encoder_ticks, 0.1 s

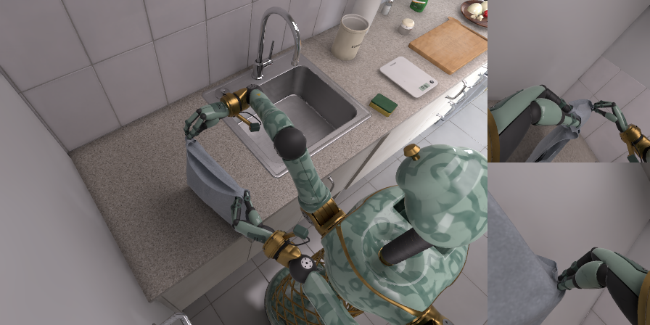R joints 167 27 -101 86 -76 101 70, 257 -519 1227, 78 -6 -62, 61 -6 79, 0, tips 13 33 106, 19 42 106, 3 40 106. L joints 124 -11 88 89 23 16 15, 251 -300 1230, -47 -88 -3, -88 47 7, 0, tips 14 -34 106, 17 -46 107, 4 -42 107. Torso joints 684. Camera 453 -81 1867, -35 -39 -85, -80 60 5
3947,2356,894,3029,1185,3201,2845,0,13,33,106,19,42,106,3,40,106,3458,1918,3053,3055,2309,2235,2214,0,14,-34,106,17,-46,107,4,-42,107,684

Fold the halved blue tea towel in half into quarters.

3948,2344,869,3016,1235,3217,2884,0,14,52,100,17,32,102,4,36,103,3517,1915,3062,3018,2331,2236,2216,0,14,-52,100,17,-35,103,4,-35,104,685
